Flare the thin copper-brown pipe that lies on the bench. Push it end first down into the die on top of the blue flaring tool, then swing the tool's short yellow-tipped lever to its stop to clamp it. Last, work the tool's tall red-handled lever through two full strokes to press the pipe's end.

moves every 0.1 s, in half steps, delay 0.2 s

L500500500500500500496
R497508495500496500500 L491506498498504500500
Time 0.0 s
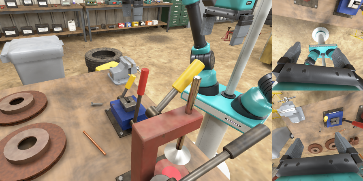C534 R499534444500600501544501410094 L564533370500600500456500590094

R490520484500488500493 L478516495495510503492
R481536472498480500500 L465528492493518506500
R477546464498472500496 L454538489491524506492
R472554460499468502500 L443544487487528507500
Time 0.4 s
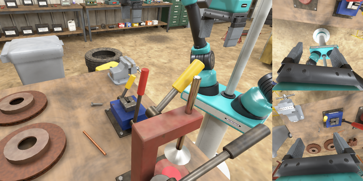C534 R497538441500600500552500414087 L560537369498600497463502593083

R471558456499466502495 L441546488485530508492
R470562454498464500500 L439546486488532509500
R470564452498464500495 L437548485488534509495
R470564454499464502500 L437548487486532510500
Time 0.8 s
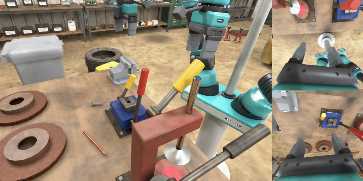C534 R490551431500600499572499431078 L547547366491599489484509598067

R470566452499464502495 L437550487486532510500
R469566450497464503500 L437548487486532510500
R467564450496466501495 L437548487486532510500
R467564450498466500500 L439546488488532509500
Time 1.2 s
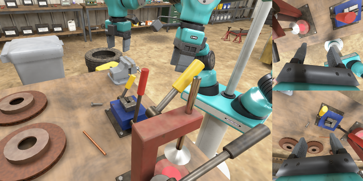C534 R484565420499600497588500453068 L533557363481597483507519598062

R467566448499464502495 L443542487488528509497
R466566446499464502500 L450536490490524509497
R467566448499464502496 L461528493491520506500
R464566447497464503500 L474518494495514505500
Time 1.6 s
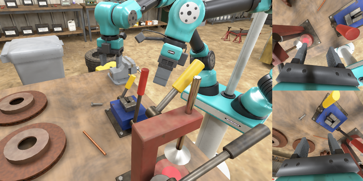C534 R476580409500600496598499478058 L521567361471594480527528592059

R467564448496466501500
R467564448498466500500
R467564448499464502500
R467564450499464502500
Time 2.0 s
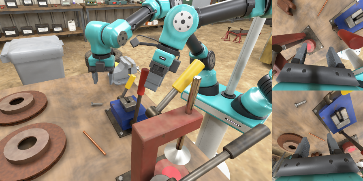C534 R469594398501600494600500505054 L517569360468592480532531590059

R468562452499464502500
R470560454496464501500
R473560455496464501500
R474558459499466502500
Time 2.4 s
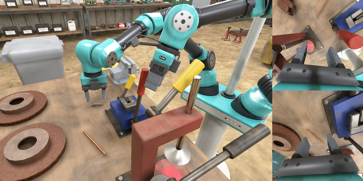C534 R462608387502600493594501533054 L517569360468592480532531590059

R476554463499466502500
R480552470499466502500
R484548475497468503500
R487540481498472500500
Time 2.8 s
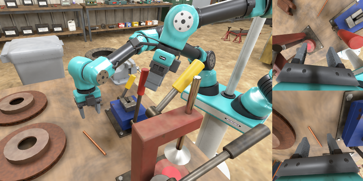C534 R457620379503600492582502557054 L517569360468592480531531590059

R490530486498478500500
R496518491498486500500
R499506496
hold
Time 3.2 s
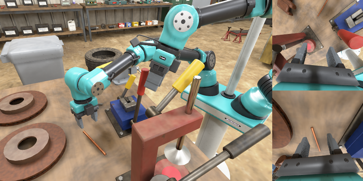C534 R454627376504600491571503570054 L517569360468592480532531590059

hold
R497508497500500502492
R496518493500500500480
R495528489
R495532487500500500486
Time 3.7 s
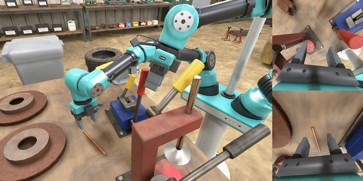C534 R454628375503600491571504570044 L517569360468592480532531590059

R495532487
R495532489
R496530493500498500500
R499524494
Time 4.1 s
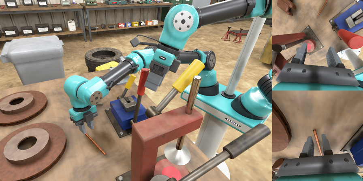C534 R453635372504600491571504570026 L517569360468592480531531590059

R499518496
R500514498500500500497
R500506500500500500497
R498506500500500500475
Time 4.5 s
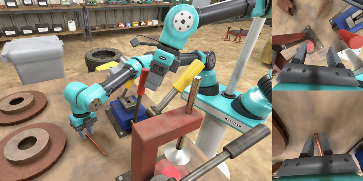C534 R453639371504600491571504571026 L517569360468592480531531590059

R498506499
hold
hold
hold
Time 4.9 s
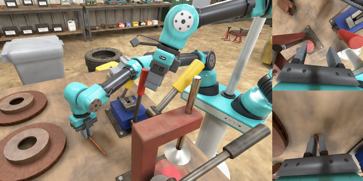C534 R453639371504600492571503571009 L517569360468592480532531590059

hold
R498492500499498502500
R499478504501498506500
R501460512502494510500
R502448518503490514500
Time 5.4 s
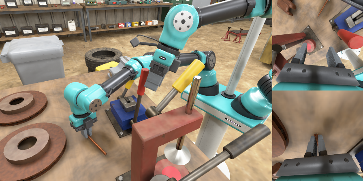C534 R453638372503600492570504571008 L517569360468592480531531590059

R500436527505486519500
R500434535506482525500
R503430547507482529500
R505428552507482529500
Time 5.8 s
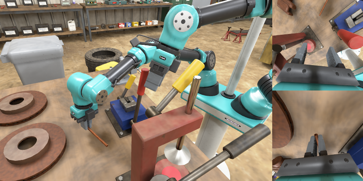C534 R453627376491599495563510577008 L517569360468592480532531590059

R507426556507482529500
R510428557507482529500
R514428558507482529500
R518432557507482529500
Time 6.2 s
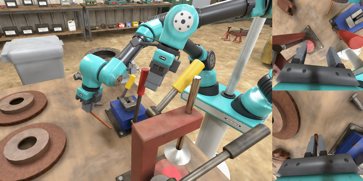C534 R454611388469595497548518586008 L517569360468592480532531590059

R523436552507484529500
R525440545506484532500
R528442538506484532500
R531446536506484532500
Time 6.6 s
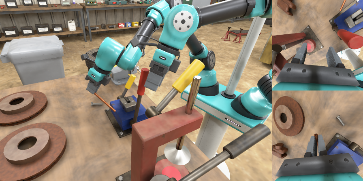C534 R458596400449586497532522592008 L517569360468592480532531590059

R536452528508486531500
R538454522508486531500
R539458515506484532500
R540462511506484532500
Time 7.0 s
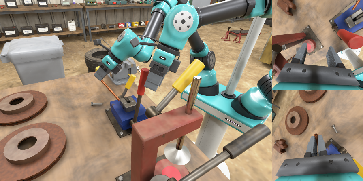C534 R466585407430571494515523596008 L517569360468592480532531590059

R543466506508486531500
R545470499508488531500
R546472495508488531500
R547476491508486531500
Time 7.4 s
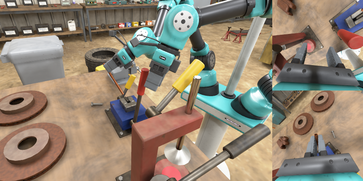C534 R475576409416553489499519598008 L517569360468592480532531590059

R548480486508486533500
R551484479508488533500
R548492478508490531500
R544500477508492531500
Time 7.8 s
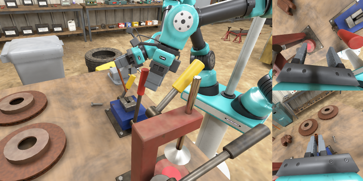C534 R486571406407532482485511598008 L517569360468592480532531590059

R536510479507494527500
R529518483505496519500
R517522492503498512500
R507524496501500506500
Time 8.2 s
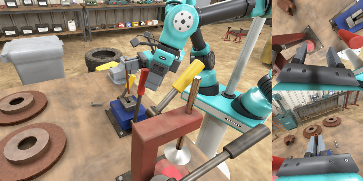C534 R495572402403513478478502598008 L517569360468592480532531590059

R501522498
R500518500
hold
R500502500
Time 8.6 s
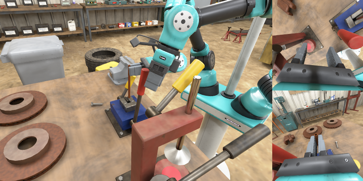C534 R497577401403509478477500597008 L517569360468592480532531590059

hold
R500500500500500502500
hold
hold
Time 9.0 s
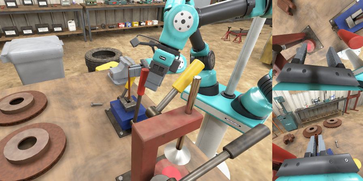C534 R497577401403509478477500597008 L517569360468592480532531590059

R499504496
R498508492
R499512494
R500514498
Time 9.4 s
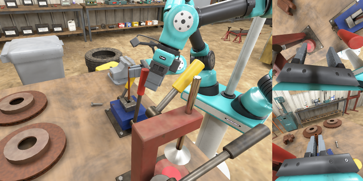C534 R497578400403508478478500597008 L517569360468592480532531590059

R500518500
R500516500
R500510500
hold
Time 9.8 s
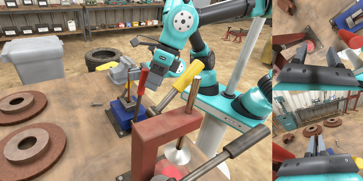C534 R497582400403508478477500597008 L517569360468592480532531590059

hold
hold
R500504500
R500510500
R498518500
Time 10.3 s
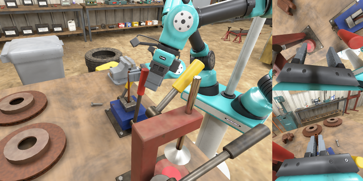C534 R497583400403508478477500597008 L517569360468592480532531590059

R498520500
R500522500
R502522500
R500518500
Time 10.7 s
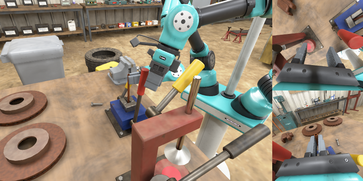C534 R497587400403508478477500597008 L517569360468592480532531590059

R500512500
R500508500
hold
hold
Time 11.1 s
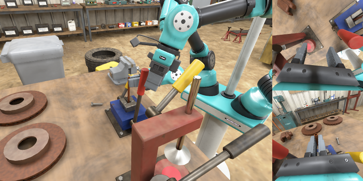C534 R497589400403508478477500597008 L517569360468592480532531590059

R500502498501500498522
R500500500501500498525
R509492504
R520484505501500496516
R525478508503500489500
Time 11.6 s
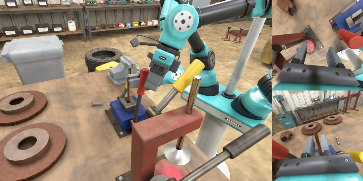C534 R497589400403509478478500597029 L517569360468592480532531590059

R524480515506500484500
R523482517509500477503
R517486519511502470505
R515490521510502467500
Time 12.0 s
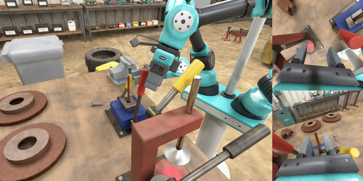C534 R503584403405521478477498597039 L517569360468592480532531590059

R513494521510502465500
R512496522512502464500
R507498521512502464505
R505500521510502465500
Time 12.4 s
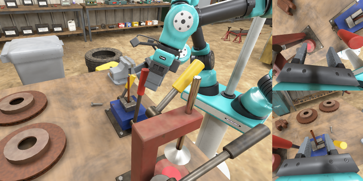C534 R505583408413547483478496598041 L517569360468592480532531590059

R503502522510502465503
R501504522510502465500
R497506521510502465500
R495508522508504465500
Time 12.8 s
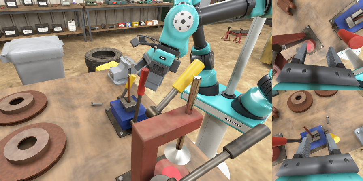C534 R506584412429569488478494597049 L517569360468592480532531590059

R493510520508504465505
R491510521508502465500
R488512519508502465503
R488512519506502464500
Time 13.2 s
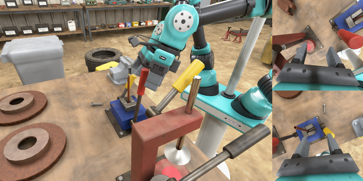C534 R504586417449586494478494597054 L517569360468592480531531590059

R488512517506500464500
R488512517506500464500
R487512515506500464500
R487510515506500464500
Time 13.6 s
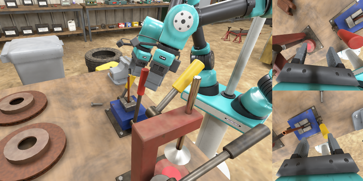C534 R502588421475597498477496597057 L517569360468592480531531590059

R489510513506500464503
R489510513504500464500
R490510511504500464500
R492510510504498464500
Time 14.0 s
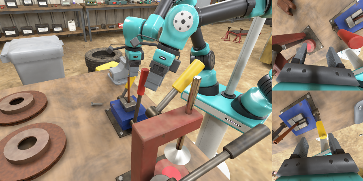C534 R499590424502600501477500597060 L517569360468592480531531590059

R492510510504498464500
R494510510504498464500
R498512509504496464500
R500512508504496464500
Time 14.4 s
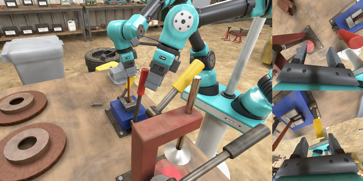C534 R498592426529596503476504597060 L517569360468592480531531590059

R501514506504496464500
R503514505504496464500
R505516503502496465497
R507522502502496467500
